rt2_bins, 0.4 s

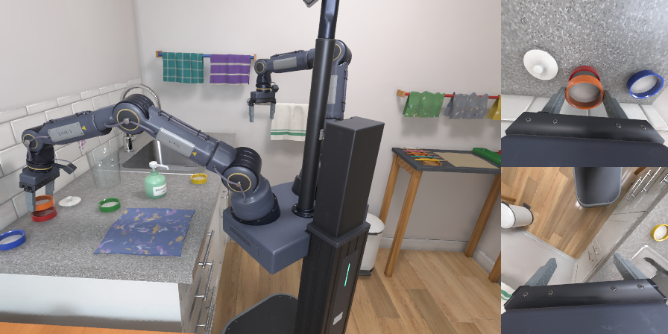R 428 -169 1155, 0 0 -100, 0 100 0, 110. L 475 709 972, 16 20 -97, -77 63 0, 69. Base. Camera -564 657 1451, 73 -56 -39, -60 -80 3

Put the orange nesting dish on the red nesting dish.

0 128 128 128 128 128 128 0 129 128 121 128 128 128 104 128 128 128
